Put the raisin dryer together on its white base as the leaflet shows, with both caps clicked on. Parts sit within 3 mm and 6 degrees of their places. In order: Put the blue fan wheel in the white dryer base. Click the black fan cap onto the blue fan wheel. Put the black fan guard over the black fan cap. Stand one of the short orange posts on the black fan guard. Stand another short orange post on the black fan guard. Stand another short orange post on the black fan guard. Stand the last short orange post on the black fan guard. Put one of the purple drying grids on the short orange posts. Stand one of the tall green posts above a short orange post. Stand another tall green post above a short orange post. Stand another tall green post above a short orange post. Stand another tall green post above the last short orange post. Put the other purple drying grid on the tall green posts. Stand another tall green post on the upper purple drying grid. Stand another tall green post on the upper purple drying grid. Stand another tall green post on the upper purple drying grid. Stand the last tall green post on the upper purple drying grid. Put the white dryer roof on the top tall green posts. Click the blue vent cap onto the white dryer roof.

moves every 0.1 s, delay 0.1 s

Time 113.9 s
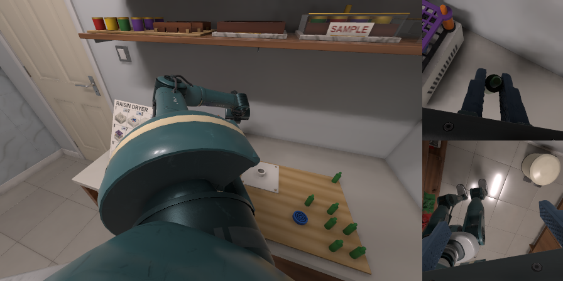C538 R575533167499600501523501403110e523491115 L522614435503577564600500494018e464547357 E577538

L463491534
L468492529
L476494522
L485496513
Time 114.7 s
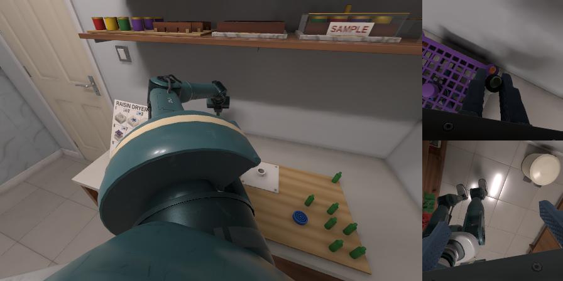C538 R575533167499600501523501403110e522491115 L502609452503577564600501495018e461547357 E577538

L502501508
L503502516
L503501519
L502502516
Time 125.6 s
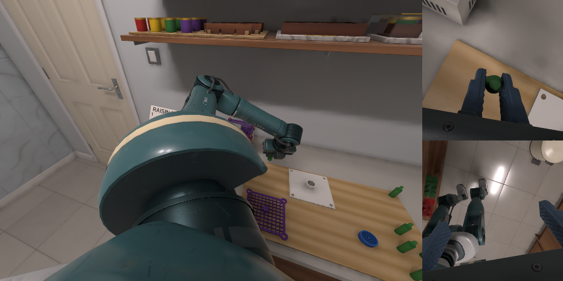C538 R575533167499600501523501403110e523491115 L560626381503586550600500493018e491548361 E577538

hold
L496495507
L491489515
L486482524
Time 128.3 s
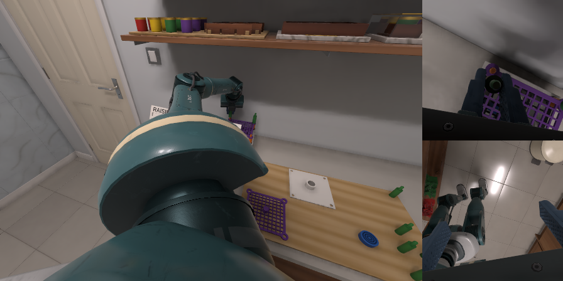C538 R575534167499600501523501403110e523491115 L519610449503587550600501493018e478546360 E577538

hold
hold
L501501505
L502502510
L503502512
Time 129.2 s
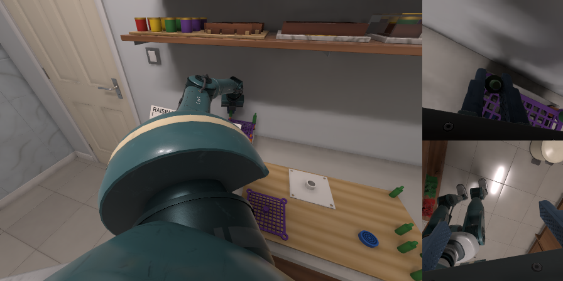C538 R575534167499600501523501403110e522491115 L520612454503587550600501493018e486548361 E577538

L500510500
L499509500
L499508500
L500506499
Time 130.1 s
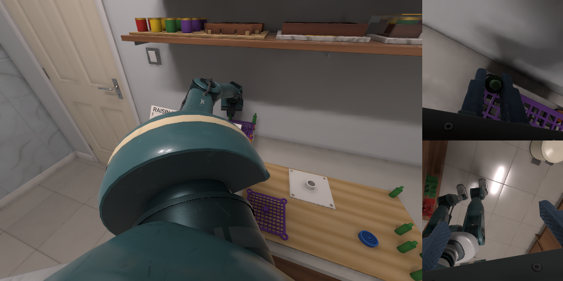C538 R575534167499600501523501403110e523491116 L520617454503586550600500494018e488550361 E577538

hold
hold
L499493500
L499483500
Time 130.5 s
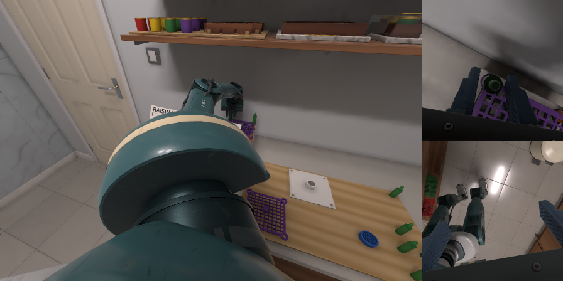C538 R575533167499600501523501403110e523491115 L520617454503587550600501493032e488550361 E577538

L502474496500501500500
L507470488500502500500
L513474476499503500500
L520485461499504500500
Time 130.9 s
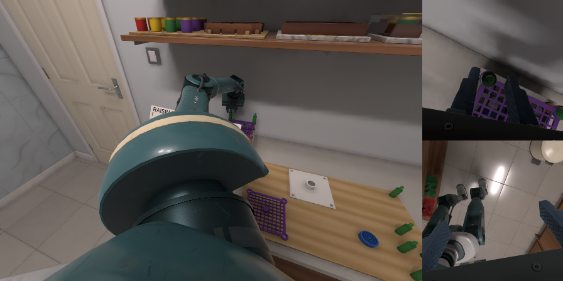C538 R575534167499600501523501403110e523491115 L522607451504587550600500492032e479545361 E577538

L526494452499506500500
L527498449498506500500
L528498448498506500500
L528499447498506501500
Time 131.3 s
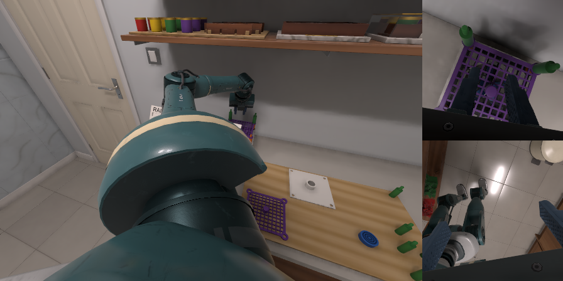C538 R575534167499600501523501403110e523491115 L533604431508587548599500484032e470544359 E577538

L527499448498507501500
L527500448498507501500
L527500448498506500500
L528499447497506500500
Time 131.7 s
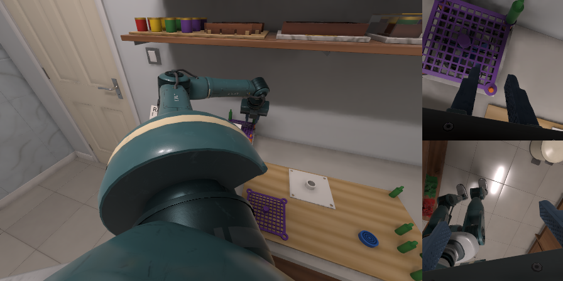C538 R575534167499600500523501403110e523491115 L544603410511588546597501475032e469544359 E577538

L528498448497506501500
L528498449498507501500
L527499448498507501500
L527499448498506501500
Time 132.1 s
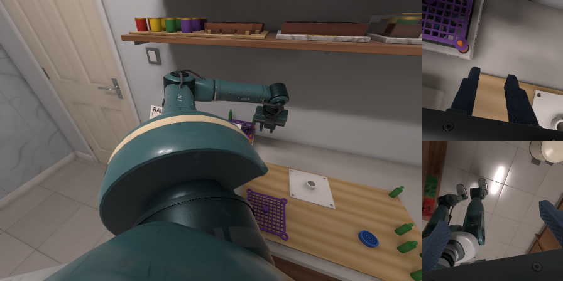C538 R575534167499600501523501403110e523491115 L556602389515589542594500466032e475544360 E577538

L528500448498506501500
Re500500500 L529501449498506500500e531498502
L529502450499506500500
L529502452499506500500
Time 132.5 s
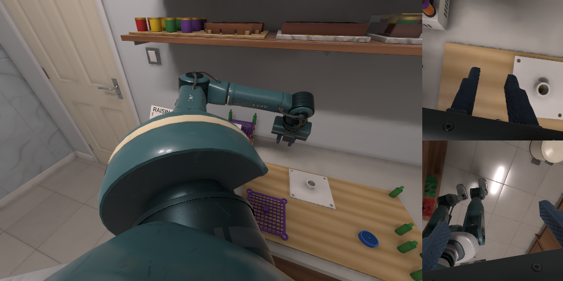C538 R575534167499600501523501403110e523491115 L568602367518590539591500458032e487544361 E577538

L530506450498507501500
L531507452498507501500
L532509452499506501500
L532510453499506501500
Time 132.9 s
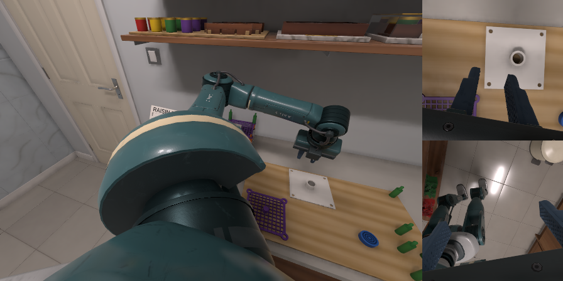C538 R575534167499600501523501403110e523491115 L581604347520591536586500450032e505546359 E577538

L533511454498506501500e547504484
L533513455498506501500e544503482
L534515456499506500500e544505478
L534517455499507500500
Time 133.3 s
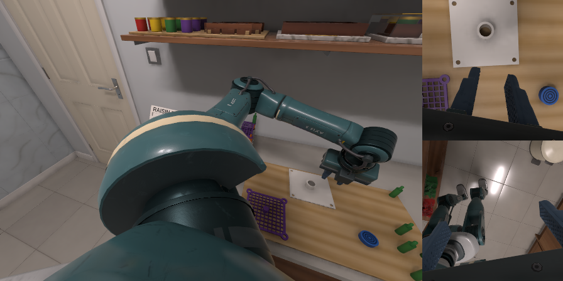C538 R575533167499600500523501403110e522491115 L594608331521592532583501444032e520547354 E577538

L535517456499506500500
L535516457498506500500
L534516456498506501500
L534516456499506501500
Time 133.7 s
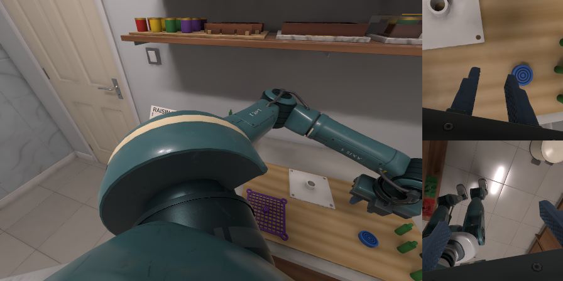C538 R575534167499600501523501403110e522491115 L610616310524593528577500436032e541553338 E577538

L534516456499507500500
L535517456499507500500
L533516458499506500500
L532515460499505500500
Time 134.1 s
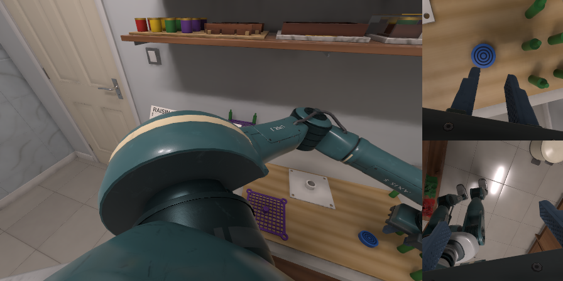C538 R575534167499600500523501403110e523491115 L625623292524594525570501429032e554558320 E577538

L527513467499505500500
L520510475499504500500
L513505485
hold
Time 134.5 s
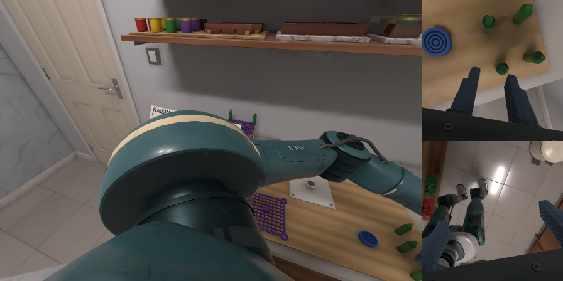C538 R575534167499600501523501403110e522491115 L634628280525594523566500425032e559560308 E577538

hold
hold
L500500500500501500500
hold
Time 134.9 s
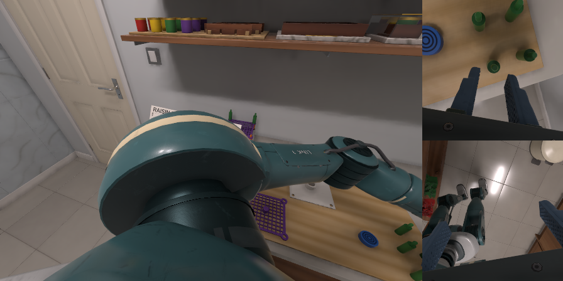C538 R575534167499600501523501403110e523491115 L636628279526594522566500425032e560561306 E577538

hold
L503509503
L506519505
L507527506
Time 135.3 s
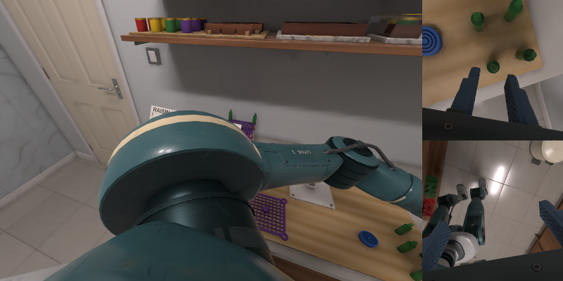C538 R575534167499600501523501403110e523491115 L636631279526594522565500424032e560563304 E577538

L507527505
L504524503
L501518501
L500510501
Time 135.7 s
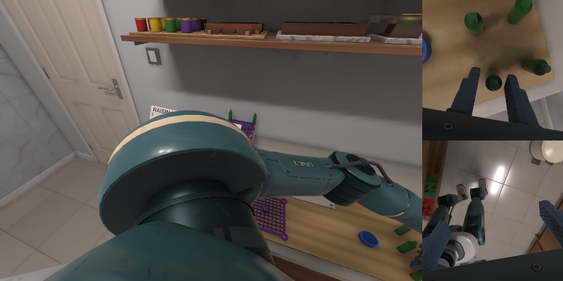C538 R575534167499600501523501403110e523491115 L638641281525594522565500424032e560568299 E577538

hold
hold
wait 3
L500499500
hold
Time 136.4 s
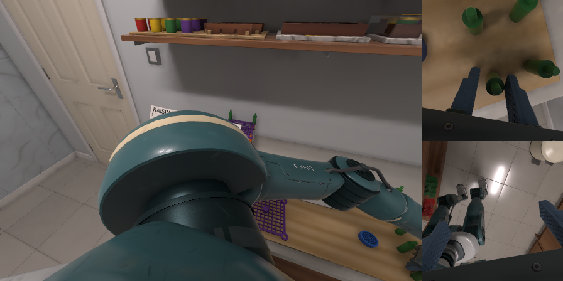C538 R575534167499600501523501403110e523491115 L638643281526594522565500424032e560568299 E577538

hold
hold
L500500500500499500468
hold
L500500500500500500500
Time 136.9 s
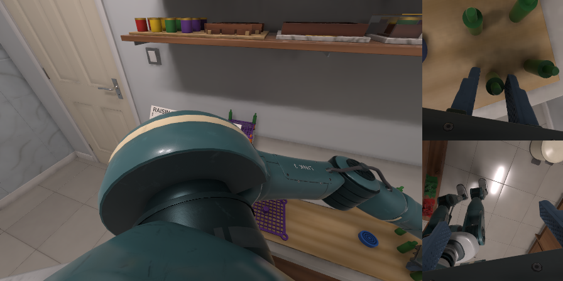C538 R575534167499600501523501403110e523491115 L638643281525594522566500425028e560568299 E577538

hold
hold
hold
L500495500
L499486501
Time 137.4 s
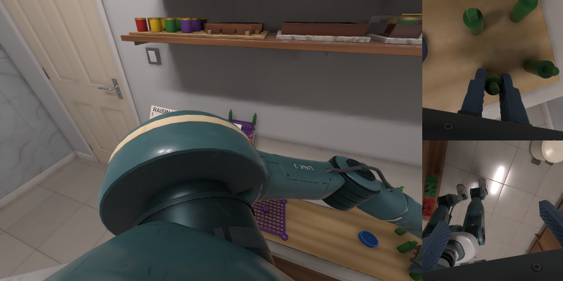C538 R575534167499600501523501403110e523491115 L638643281525594522566500425018e560568299 E577538

L493481510
L482485525
L473490537e484488554
L468492542
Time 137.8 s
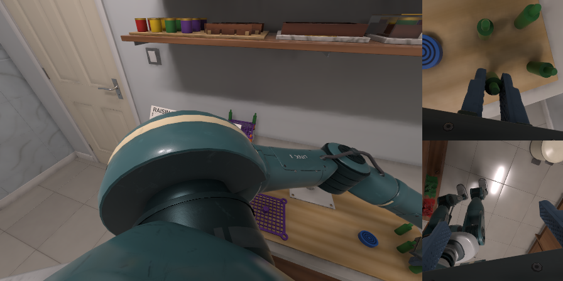C538 R575534167499600501523501403110e522491116 L635637286526594522566500425018e558565308 E577538

L467491543
L467491544
L467491545
L467491544
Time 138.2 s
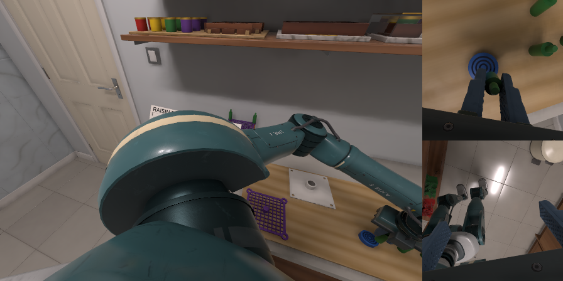C538 R575533167499600501523501403110e522491115 L622632303526594522566500425018e547560330 E577538

L467491544
L468491543
L468491543
L467491544e459488527
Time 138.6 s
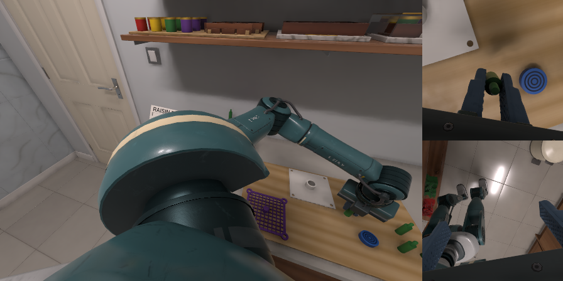C538 R575533167499600501523501403110e523491115 L608629321526594522566500425018e532556346 E577538

L467491544e458486524
L467491543
L467491543
L468491543
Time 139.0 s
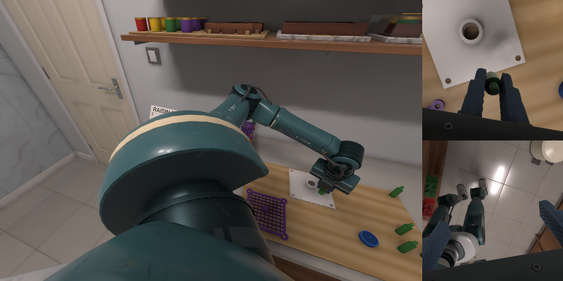C538 R575533167499600501523501403110e522491115 L592624341526594522566500425018e509550358 E577538

L468492543
L467492544
L467491543
L467491543
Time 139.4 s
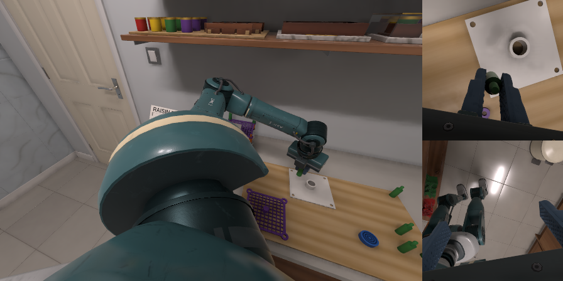C538 R575533167499600501523501403110e523491115 L578621359525594522566500425018e491548361 E577538

L468491543
L468491544
L468491544
L468491543
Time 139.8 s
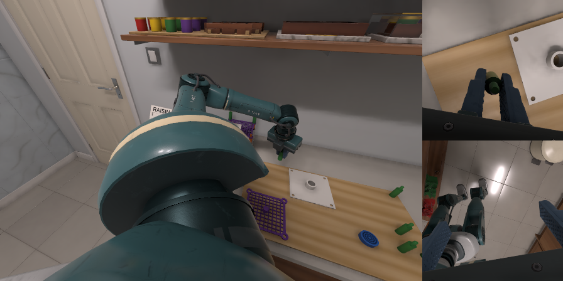C538 R575533167499600501523501403110e523491115 L566617375525594522566500425018e480546361 E577538

L467491544501500500500
L467490544
L469491542
L471492539
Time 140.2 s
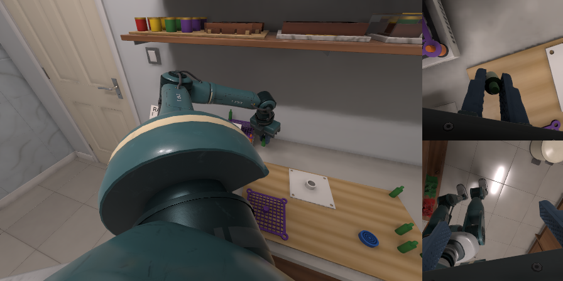C538 R575533167499600501523501403110e523491115 L550613395525594522566500425018e467544358 E577538

L475493533
L481494525
L489497515
L495499507
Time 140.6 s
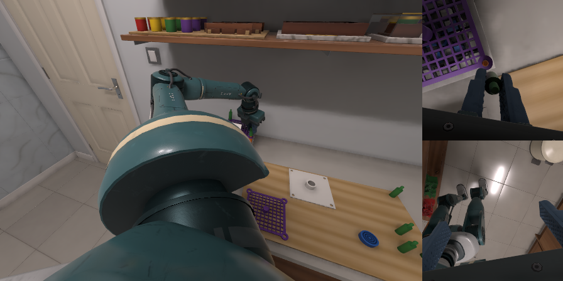C538 R575533167499600501523501403110e523491115 L541610407525594522566500425018e464543357 E577538

hold
L500500500500500499500
hold
hold
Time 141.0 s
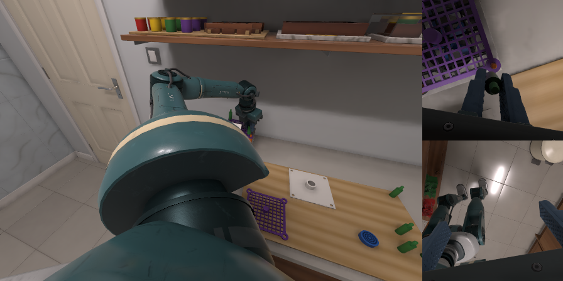C538 R575533167499600501523501403110e522491115 L540610408526594523566500425018e463543357 E577538

L504501502
L508501505
L509501506
L508502504
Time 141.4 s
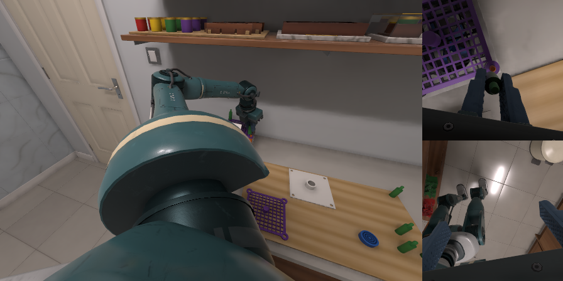C538 R575533167499600501523501403110e523491115 L542610409526594522566500424018e466543358 E577538

L505505503
L502509501
L500510500
L500510500
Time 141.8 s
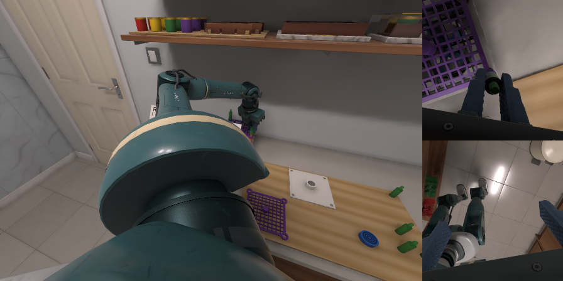C538 R575533167499600501523501403110e522491115 L543612410526594522566500424018e468544359 E577538

L500510500
L500509500
L500505500
L500503500500500501500
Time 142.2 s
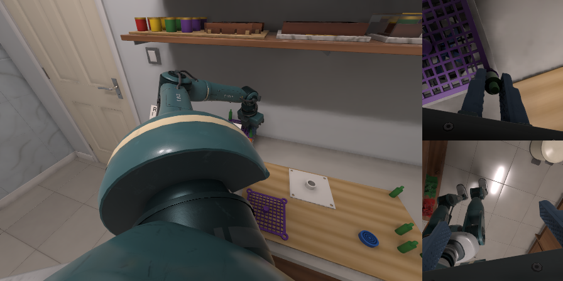C538 R575533167499600501523501403110e523491116 L543616411526594523566500425018e469544359 E577538

hold
hold
L500503500500500500514
hold
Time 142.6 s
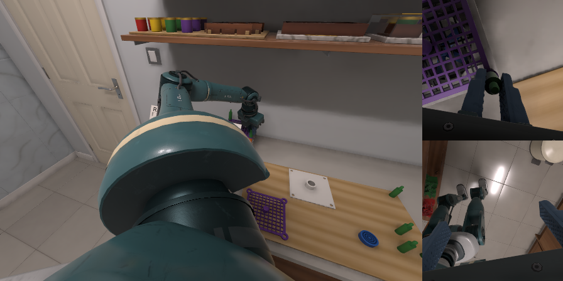C538 R575533167499600501523501403110e523491116 L543616411525594523566501425018e469544359 E577538

hold
hold
L500498500
L500490500
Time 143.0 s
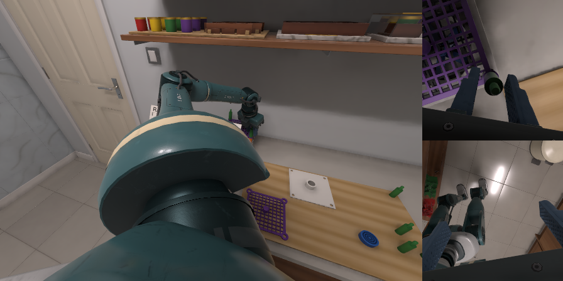C538 R575533167499600501523501403110e523491116 L543617410525594523566501425032e469544359 E577538

L500479500
L501468498
L505463493
L515470482500501500500
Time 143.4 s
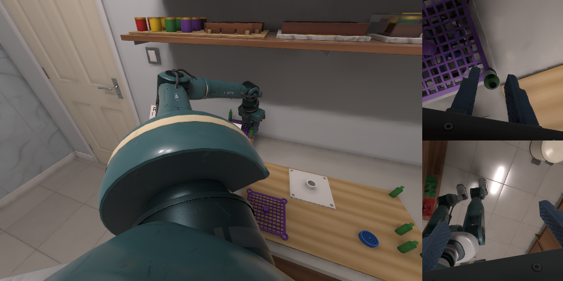C538 R575533167499600501523501403110e523491115 L544607410525594523566501425032e467543358 E577538

L526483469499502500500
L533496461499503500500
L536502458500503500500
L535505458500503500500
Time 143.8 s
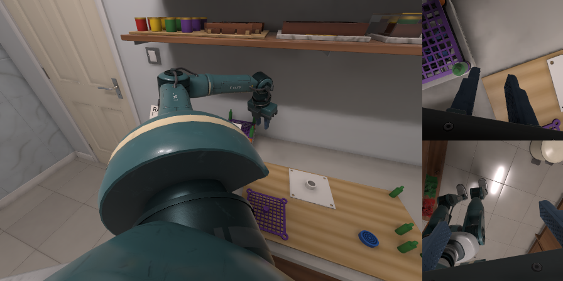C538 R575533167499600501523501403110e523491115 L553601399526594522564500423032e469543359 E577538

L535505458500503500500
Re500500499 L536505457500503500500e528501503
L535505457500503500500
L536504458500503500500
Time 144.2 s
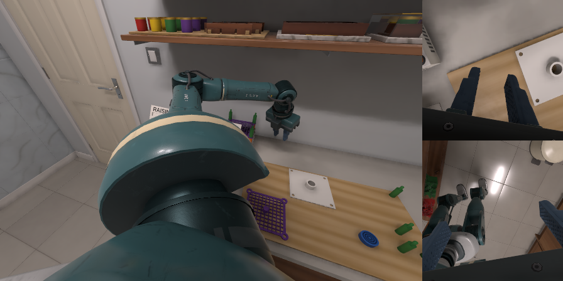C538 R575533167499600501523501403110e523491115 L568604382527594521561500420032e479545361 E577538

L534508458
L536508458499503500500
L535508458500503500500
L535509458500503500500e539502494
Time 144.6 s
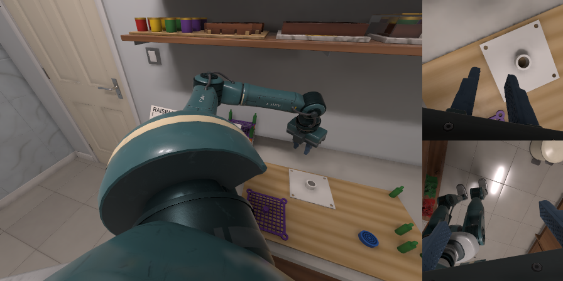C538 R575534167499600501523501403110e523491115 L583606364528594520558500418032e494546361 E577538

L535510458500503500500e541501491
L535510458500503500500
L534511458500503500500
L534513458
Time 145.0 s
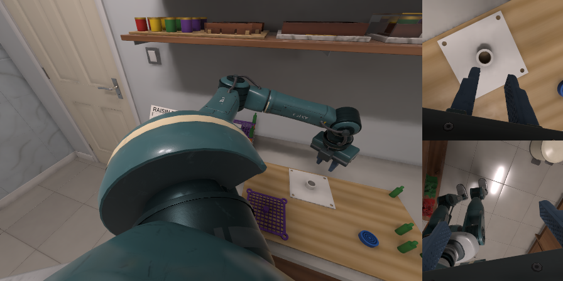C538 R575533167499600501523501403110e523491115 L600610345528594519554501416032e516548356 E577538

L535513459500503499500
L534514459500503499500
L534514459500503499500
L534515459500503500500
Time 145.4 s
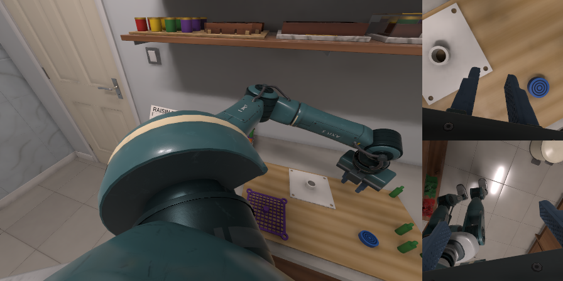C538 R575533167499600500523501403110e523491115 L614616328529594517550500414032e533552346 E577538

L534515459500503500500
L534515459
L534515460500502499500
L532513462500503499500
